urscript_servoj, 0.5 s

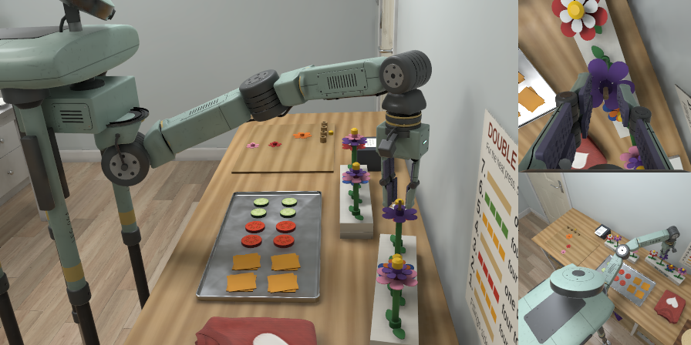R joints -20 111 89 53 73 103 77, 858 -92 1009, 0 0 -100, 93 -37 0, 27. Torso joints 616. Base. Camera 854 -1039 1479, -26 88 -40, 97 25 -7
servoj([-0.3491, 1.9388, 1.5581, 0.9247, 1.2750, 1.7976, 1.3357])
rq_move(197)
set_torso([0.616])
set_base([0.000, 0.000, 0.0000])

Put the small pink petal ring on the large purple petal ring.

servoj([-0.6434, 2.0121, 1.4456, 1.2002, 1.1910, 1.8287, 1.2664])
set_base([0.000, 0.000, -0.0002])
